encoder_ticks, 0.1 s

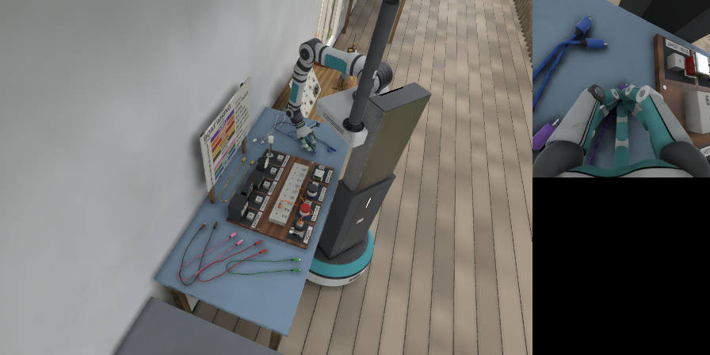R joints -15 87 89 1 50 -72, 293 65 822, -70 -18 -69, -2 97 -23, 6, tips 0 -11 145, 10 -3 145, 6 8 145, -6 11 146, -12 -6 146. Torso joints 954. Base. Camera -788 1059 2196, 55 -35 -76, -49 -87 4
1879,3043,3056,2057,2617,1232,6,0,-11,145,10,-3,145,6,8,145,-6,11,146,-12,-6,146,954,0,0,2048

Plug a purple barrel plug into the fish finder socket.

1879,3039,3060,2057,2617,1232,0,0,-7,144,5,-2,142,2,3,142,-2,4,142,-5,-2,143,954,0,0,2048
